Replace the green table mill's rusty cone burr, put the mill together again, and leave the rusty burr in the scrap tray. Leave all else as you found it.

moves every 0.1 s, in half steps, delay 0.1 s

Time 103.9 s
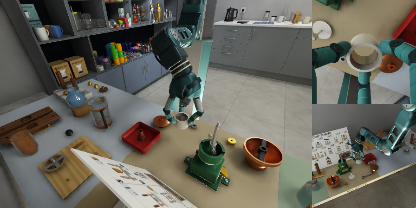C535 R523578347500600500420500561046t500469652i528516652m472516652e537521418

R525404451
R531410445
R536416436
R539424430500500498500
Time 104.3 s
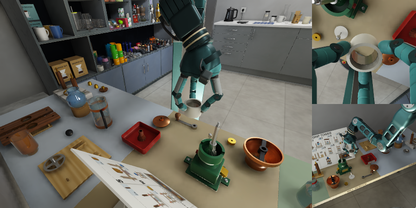C535 R528558336499600500420499561046t500469652i528516652m472516652e536517409

R541438426
R539458430
R531488447
R519512466
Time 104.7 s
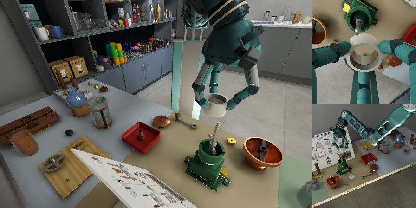C535 R537546321500600500420500561046t500469652i528516652m472516652e537508394

R509518485
R502510496
hold
hold
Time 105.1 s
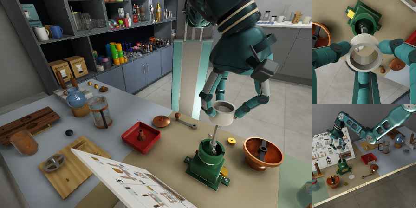C535 R539549318500600500420500561046t500469652i528516652m472516652e538506391

R500500500
hold
R500502500
R500504500
R500510500
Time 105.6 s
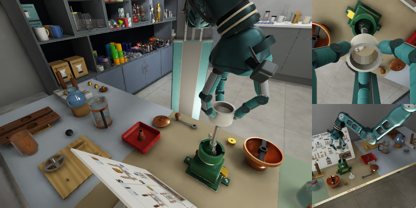C535 R539550317500600500420500561046t500469652i528516652m472516652e538506391

R502522500500498502500
R502538500
R500558500500496500500
R500574500
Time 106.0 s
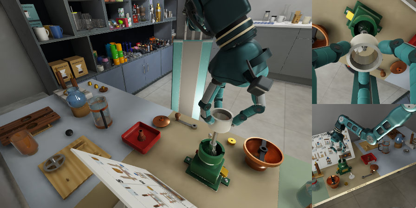C535 R539556317500600500420499560046t500469652i528516652m472516652e538507392

R500582500498496500500
R500580500498496500500
R498564500
R498546500500498500500
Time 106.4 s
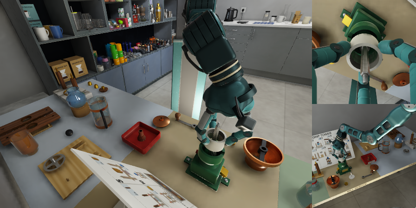C535 R539574318500600500418500557046t500469652i528516652m472516652e538507392

R500532500500496500500
R500522500
R500510500498502500500
R500504500498508500500
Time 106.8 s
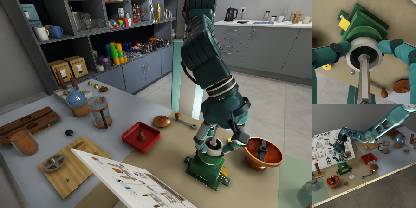C535 R539580317500600500417500556046t500469652i527516652m472516652e538505389

R500504500500512500500
R500504500500514500500
R500504500500514500500
R500502500500512500500
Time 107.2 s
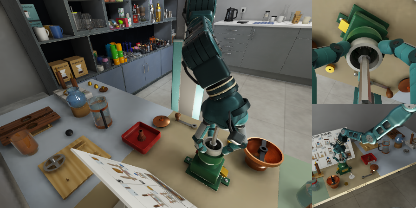C535 R539580317500600500422500563046t500469652i527516652m472516652e538506391

R500500500500500500500
R500502500500488500500
R500506498
hold
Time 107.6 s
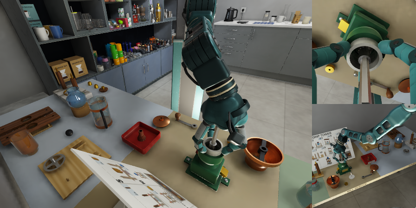C535 R539581317500600500421500561046t500469652i528516652m472516652e538506391

R500502500500500500500
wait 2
Rt500508497i489494496m511494496
R500500500t500501500i499500500m501500500
Rt500499500i501500500m499500500
R500498500t500499500i501501500m499501500
R500486500t500498500i502501500m499501500
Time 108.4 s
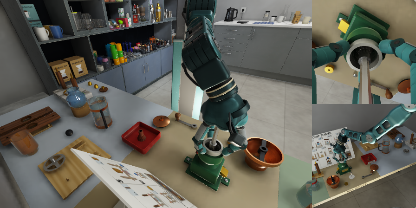C535 R539581317500600500421500561050t500467653i529517653m471517652e538505390

R500470500t500498500i502501500m498501500
R500450502t500491500i507504500m492504500
R500432502t500490500i508505500m492505500
R500418500
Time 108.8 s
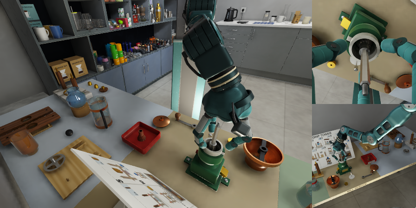C535 R539573317500600499421500561060t500462653i533519653m466519652e538507392

R502416502500498500500t500496500
R515426507492498501500
R534442515482496500500t500497500i502501500m498501500
R563472528474494499500t500492500i507504500m493504500
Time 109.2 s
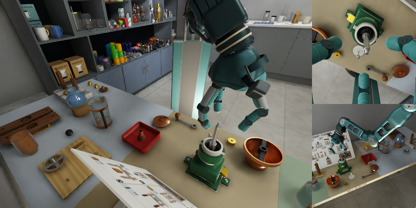C535 R541556318499600495420503560072t500456653i538522653m462522652e539509395

R586504538468494499500t500498500i502501500m498501500
R594532541465494495500t500494500i506503500m494503500
R592550541463492494500t500498500i502501500m498501500
R584564538463492492500t500492500i507504500m493504500
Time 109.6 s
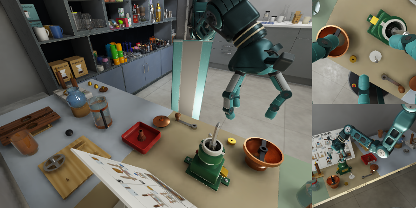C535 R559558325502596471418518554083t500450653i543525653m457525652e547520412

R576572535465492489500t500488500i510506500m490506500
R565576530465490487500t500486500i513508500m487508500
R557578527465490487500t500490500
R540566520471494489500
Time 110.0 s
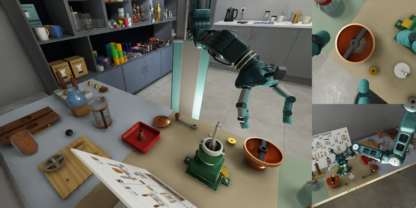C535 R575573332512584447416537541109t500437653i554531653m446531653e550525433

R523546514477496492500
R511524505487498495500
hold
hold
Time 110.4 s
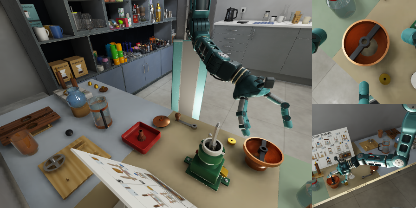C535 R580581334517576437418546533116t500434653i557533653m443533652e550526439

hold
hold
R502502496508502501500
R501504492518504502500
R505508485528506503500
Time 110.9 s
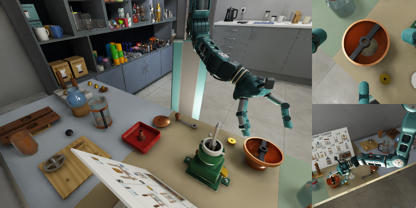C535 R580582334517577439418545535116t500434653i557533653m443533652e550526438

R504512483534508503500
R504514480537508504500
R506516477537508506500
R510518475537510506500
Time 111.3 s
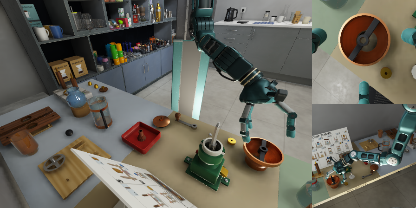C535 R580584331512590457419533548116t500434653i557533653m442533652e552524428

R509518473537510506500
R507518473537510506500
R506518477535510509500
R505516485529508507500
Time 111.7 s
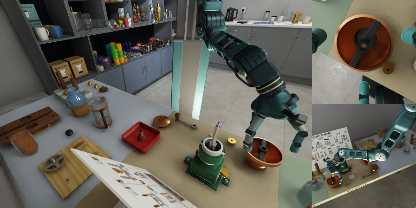C535 R582589326505598483422514560116t500434653i557533653m442533652e555518409

R503516492523506506500
R502520496
R500522500
R498520502500500500500
